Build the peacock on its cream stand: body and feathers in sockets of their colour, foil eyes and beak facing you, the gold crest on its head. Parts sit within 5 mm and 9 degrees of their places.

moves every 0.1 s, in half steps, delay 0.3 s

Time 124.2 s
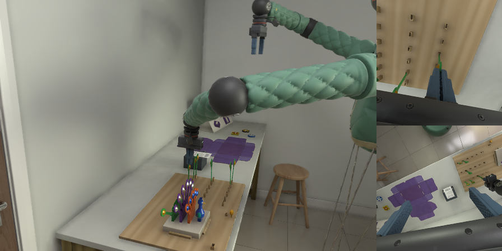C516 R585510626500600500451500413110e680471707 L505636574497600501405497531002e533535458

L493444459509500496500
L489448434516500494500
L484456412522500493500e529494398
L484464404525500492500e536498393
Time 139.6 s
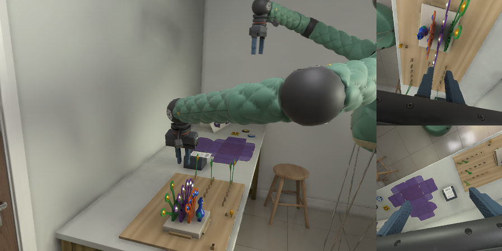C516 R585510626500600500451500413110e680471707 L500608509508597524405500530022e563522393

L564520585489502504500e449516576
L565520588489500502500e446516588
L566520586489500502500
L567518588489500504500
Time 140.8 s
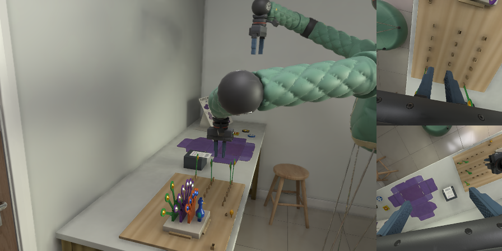C516 R585510626500600500451500413110e680471707 L540622563503600502405503530022e537529441

L538542540e496536561
L522542520
L507532504
L504520499
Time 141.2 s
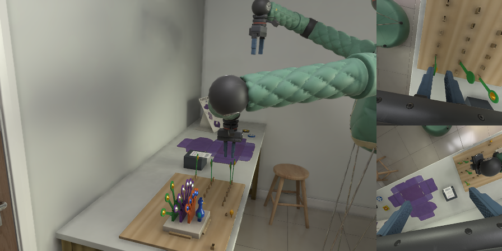C516 R585510626500600500451500413110e680471707 L553629578502600499405503530022e533535460

L502508499
hold
L500498500
hold
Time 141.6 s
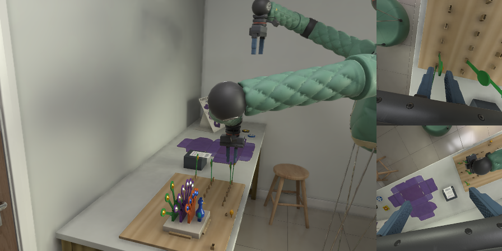C516 R585510626500600500451500413110e680471707 L555636581502600499405503530022e533539464

hold
hold
L501498496
hold
hold
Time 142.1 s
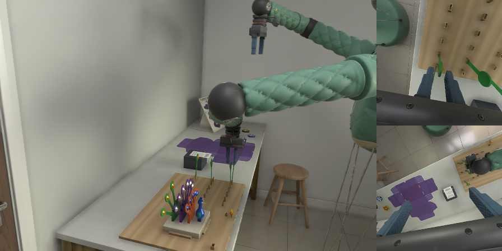C516 R585510626500600500451500413110e680471707 L555637581502600499405503530022e533540465

hold
L502498499500500500478
hold
hold
hold
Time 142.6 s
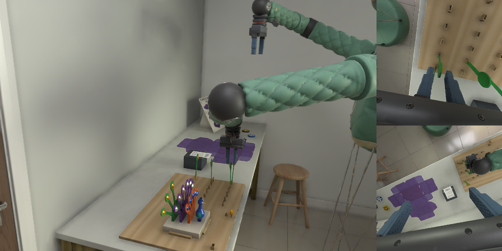C516 R585510626500600500451500413110e680471707 L555637581502600499405503530022e533540464

L500486498
L500468498
L499448496500498500500
L494432490500492500500e496468491
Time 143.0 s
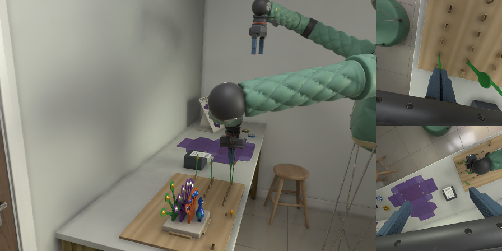C516 R585510626500600500451500413110e680471707 L555637581503600499405503530002e533540464

L479424476500476500500
L462426460498454501500
L449436447498432501500
L444446443498420501500e511480439
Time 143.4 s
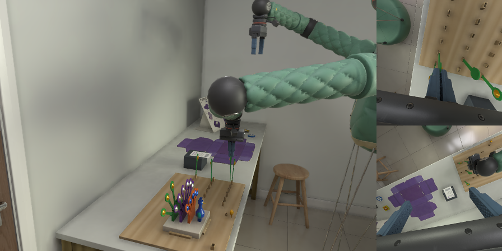C516 R585510626500600500451500413110e680471707 L554626580502600499404502526002e533535462

L438454440498414500500e512480439
L438460442498412501500e514486444
L438466442498412501500e515490446
L436466441498412501500e516494452
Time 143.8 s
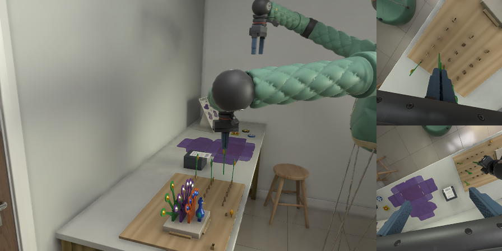C516 R585510626500600500451500413110e680471707 L543613569502600499403502477002e534529449

L436468441500412502500e516490452
L438472442500414502500
L436474441498412501500
L436476441498414501500
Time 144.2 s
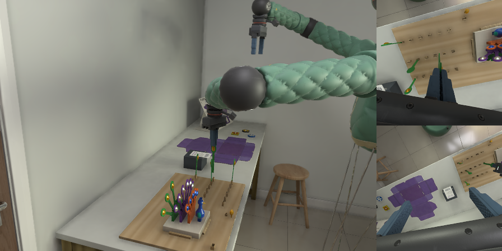C516 R585510626500600500451500413110e680471707 L529607557502600499436501424002e538525435

L437480438498412501500e517496465
L440482434500412502500e516492467
L446484432500412502500e516492469
L452488427500412502500
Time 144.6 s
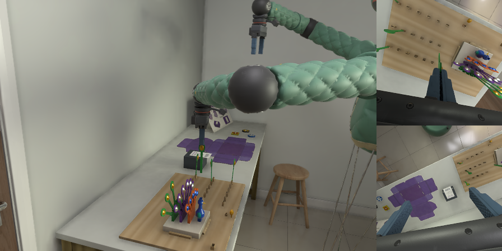C516 R585510626500600500451500413110e680471707 L515602544502600499493500400002e542524425

L455488423500412502500
L457496420500412502500
L464510419498416501500e520506470
L469522423498426501500e519506472
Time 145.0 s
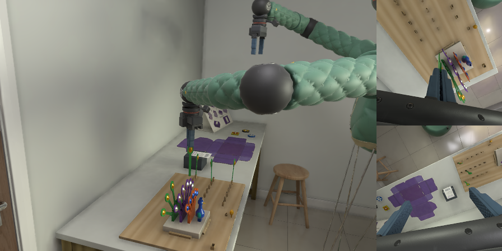C516 R585510626500600500451500413110e680471707 L503599530501600500554500416002e547522414

L475534434500444502500e512506482
L483542451500464500500
L491540467500482500500
L497528485
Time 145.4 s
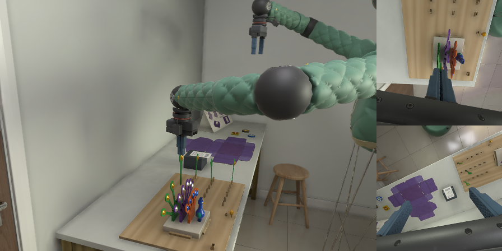C516 R585510626500600500451500413110e680471707 L495603513501600500591499458002e554522404

L501516494
hold
hold
hold
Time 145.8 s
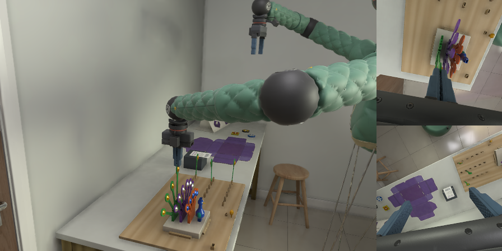C516 R585510626500600500451500413110e680471707 L493611507501600500595499469002e556524401

hold
hold
L503496503
hold
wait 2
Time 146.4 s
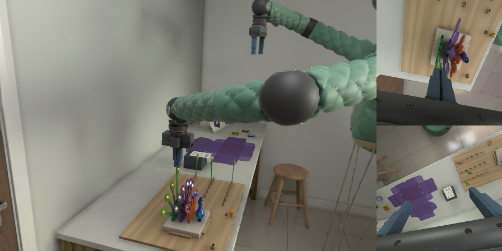C516 R585510626500600500451500413110e680471707 L493611507501600500595499469002e556524401

L504502501
L504508501
L503512503
L503514503
L504518501
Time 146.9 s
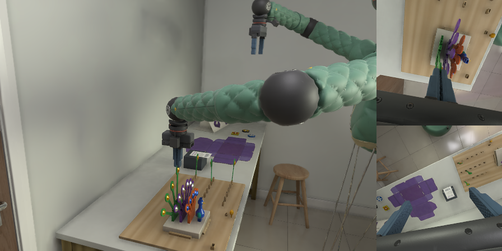C516 R585510626500600500451500413110e680471707 L493612507501600500595499469002e556525401

L502522500
L502518500
L504512501
L504504501
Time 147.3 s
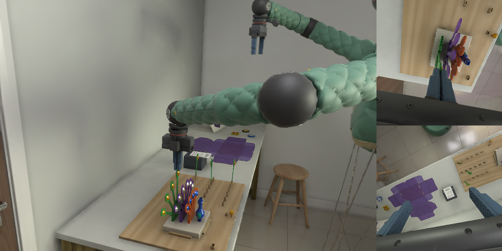C516 R585510626500600500451500413110e680471707 L493615507501600500595499469002e556526402

L504500501
hold
hold
L502496500500498500517
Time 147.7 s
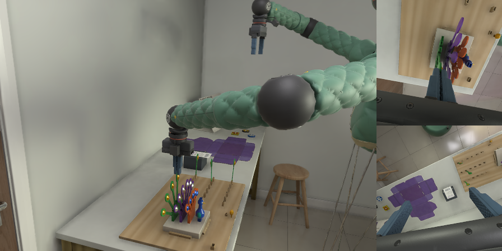C516 R585510626500600500451500413110e680471707 L493619507501600500595499469002e555527403

hold
hold
hold
L504488501
L504472501
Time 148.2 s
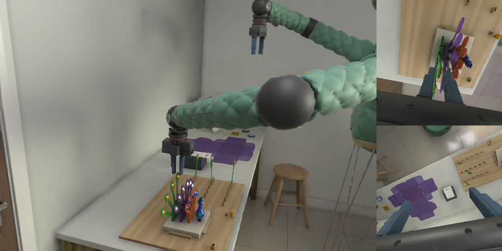C516 R585510626500600500451500413110e680471707 L493619507501600499595499470019e555527403

L506458508
L513450524500500500503
L525452549e475492535
L536462574e465496551
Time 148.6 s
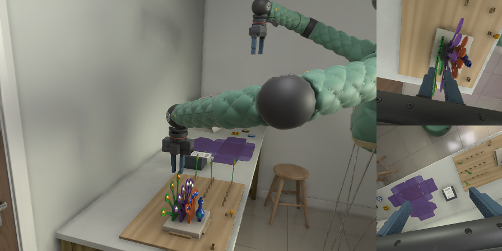C516 R585510626500600500451500413110e680471707 L493617507501600500595499470019e555527402

L544478591e461504561
L548492602e456510572
L548504600e454512581
L549514598500500498500
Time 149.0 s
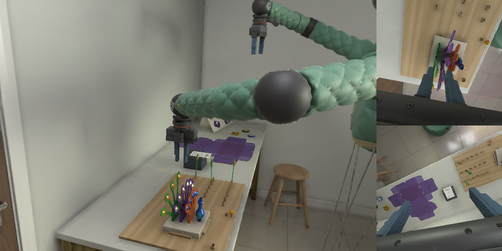C516 R585510626500600500451500413110e680471707 L497609516501600500595499470022e553524406

L549518596
L549524596
L548524594e463522594
L549526596
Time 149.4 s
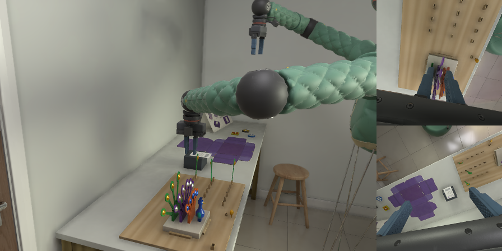C516 R584510626500600500451500413110e680471707 L506609537501600499595499470022e545526419

L549526596500500500500
L551530595
L550530592e478530602
L548534590500500500500e482530603
